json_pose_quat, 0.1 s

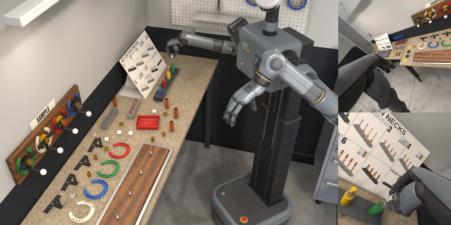R 188 -753 1021, 2 -9 -100, 57 -82 9, 11, tips 17 31 123, 24 58 125, 6 59 125, -14 42 57. L 472 380 1431, 0 0 -100, -100 0 0, 96, tips 17 13 122, 29 -106 123, 6 -107 125, -18 -107 121. Base. Camera 1172 1251 2318, -33 -71 -63, -89 45 -3
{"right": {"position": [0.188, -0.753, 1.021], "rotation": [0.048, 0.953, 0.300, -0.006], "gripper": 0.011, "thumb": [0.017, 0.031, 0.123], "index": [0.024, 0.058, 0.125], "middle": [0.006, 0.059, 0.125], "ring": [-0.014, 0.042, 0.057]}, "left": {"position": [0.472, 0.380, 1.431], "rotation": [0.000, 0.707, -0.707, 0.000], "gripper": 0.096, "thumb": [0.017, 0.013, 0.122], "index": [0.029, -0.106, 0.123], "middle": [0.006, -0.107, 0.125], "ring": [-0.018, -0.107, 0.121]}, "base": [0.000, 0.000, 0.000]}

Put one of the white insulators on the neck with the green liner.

{"right": {"position": [0.187, -0.752, 1.019], "gripper": 0.000, "thumb": [0.019, 0.044, 0.119], "index": [0.023, 0.050, 0.122], "middle": [0.006, 0.053, 0.122], "ring": [-0.013, 0.042, 0.057]}, "left": {"position": [0.472, 0.381, 1.431]}}
